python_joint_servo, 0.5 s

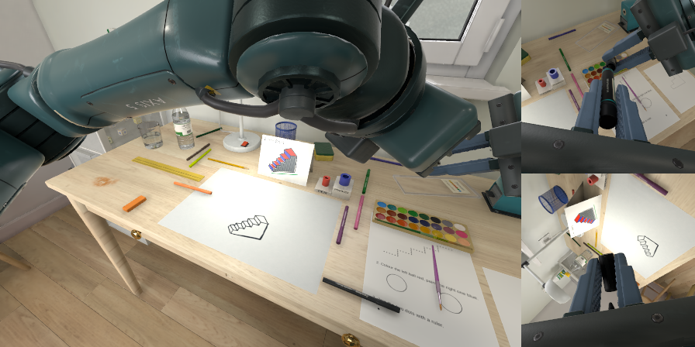R joints 22 132 -9 135 -46 25 106, 395 -255 269, 65 39 -65, -71 1 -71, 16. L joints 104 7 -66 117 -117 75 47, 343 -165 333, 50 -70 -51, -86 -46 -22, 15. Torso joints 246. Base. Camera 117 0 441, 82 0 -57, 0 -100 0
right.servo_j([0.376, 2.299, -0.153, 2.360, -0.796, 0.443, 1.849])
right.gripper.move(0.016)
left.servo_j([1.813, 0.116, -1.160, 2.036, -2.047, 1.310, 0.817])
left.gripper.move(0.015)
torso.move(0.246)
base.move(0.000, 0.000, 0.000)

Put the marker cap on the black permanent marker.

right.servo_j([0.378, 2.304, -0.154, 2.362, -0.796, 0.438, 1.854])
right.gripper.move(0.000)
left.servo_j([1.807, 0.105, -1.170, 2.023, -2.062, 1.303, 0.819])
left.gripper.move(0.000)
